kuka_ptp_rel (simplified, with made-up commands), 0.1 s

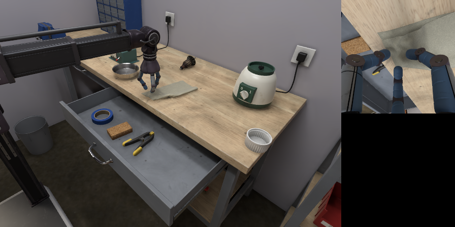R joints -80 178 178 0 -90 47, 186 785 202, 0 0 -100, 84 54 0, 32, tips 0 -24 146, 21 12 146, -20 12 147. Torso joints 675. Camera 863 206 727, -54 58 -61, 72 70 3

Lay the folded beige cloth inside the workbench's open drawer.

PTP_REL {A1 -0.02, A2 0.1, A3 0.1, A4 0.08, A5 -0.02, A6 1.12}
GRIP(32.0)
